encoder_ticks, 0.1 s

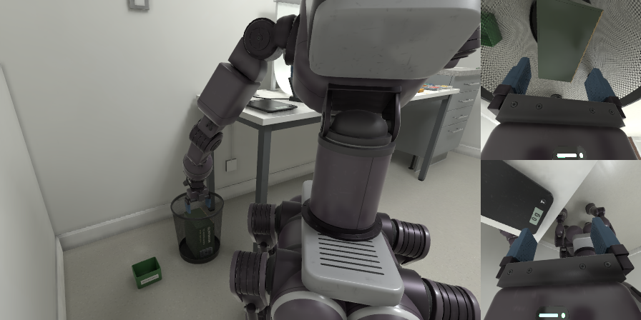R joints 122 29 -62 108 -94 105 -76, 574 114 902, 0 0 -100, 0 -100 0, 94. L joints 38 38 -2 39 51 -45 19, 464 564 267, -1 0 -100, 70 -71 -1, 94. Torso joints 52. Camera -592 140 1000, 90 18 -39, 21 -98 2
3441,2374,1341,3277,979,3242,1189,94,2485,2478,2025,2486,2624,1540,2269,94,52

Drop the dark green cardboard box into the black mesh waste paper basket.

3441,2374,1341,3277,979,3243,1189,94,2485,2478,2025,2486,2624,1540,2269,94,52
